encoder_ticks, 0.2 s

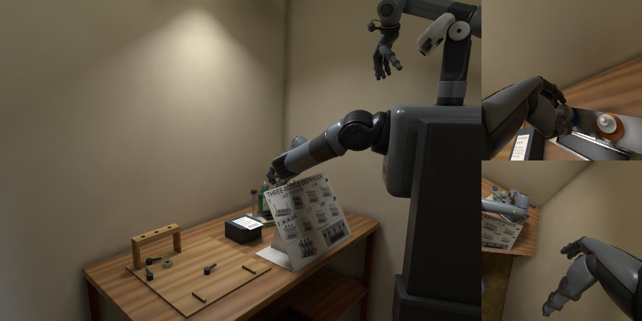R joints 143 30 -81 62 -69 104 -149, 387 118 691, -7 -39 -92, 89 39 -23, 96, tips 17 -13 122, 29 106 123, 6 107 125, -18 107 121. L joints 20 56 -21 85 22 -91 93, 569 545 186, 0 0 -100, -18 -98 0, 40, tips 17 -19 123, 26 -75 125, 6 -75 124, -13 -40 65. Torso joints 791. Base. Camera -967 268 653, 93 29 -23, 29 -96 -1
3676,2392,1130,2756,1263,3237,354,96,17,-13,122,29,106,123,6,107,125,-18,107,121,2278,2680,1812,3010,2296,1018,3103,40,17,-19,123,26,-75,125,6,-75,124,-13,-40,65,791,0,0,2048

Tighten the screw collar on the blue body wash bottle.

3675,2393,1130,2757,1264,3236,355,96,17,-13,122,29,106,124,6,107,125,-18,107,121,2398,2593,1794,2855,2262,858,3288,40,17,-19,123,26,-76,125,6,-75,124,-13,-40,66,791,0,0,2048
